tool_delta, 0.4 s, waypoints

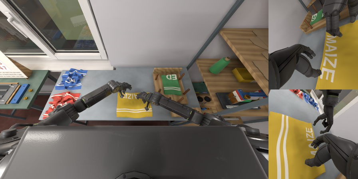R 58 695 269, 1 100 1, -73 0 68, 46, tips 12 10 105, 20 69 105, 6 69 106, -9 34 56, -18 33 50. L -63 696 356, -1 100 0, -73 -1 -69, 46, tips 13 -10 104, 20 -69 105, 5 -69 105, -9 -34 55, -18 -33 50. Base. Head 0 62. Camera 761, 0 88 47, 100 0 0

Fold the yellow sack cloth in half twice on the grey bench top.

R570486503500500443501t500500500i500500500m500500500r500500500l501500500 L531479502501500555501t500500500i500500500m500500500l500500500 B500500500
